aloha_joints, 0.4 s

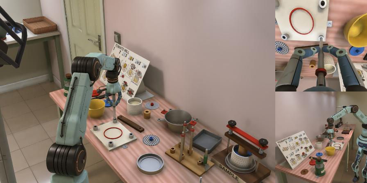R joints 20 36 74 2 64 -21, 552 -198 139, 0 0 -100, 100 1 0, 7, tips 0 -12 145, 10 6 146, -10 6 146. Torso joints 293. Base. Camera -914 -175 1043, 87 -9 -49, -11 -99 0
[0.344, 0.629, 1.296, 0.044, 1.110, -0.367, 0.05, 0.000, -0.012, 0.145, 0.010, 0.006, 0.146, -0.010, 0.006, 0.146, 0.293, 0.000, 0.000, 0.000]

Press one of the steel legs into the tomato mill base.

[0.343, 0.637, 1.304, 0.041, 1.095, -0.366, 0.00, 0.000, -0.002, 0.140, -0.003, -0.001, 0.138, 0.002, -0.002, 0.139, 0.293, 0.000, 0.000, 0.000]
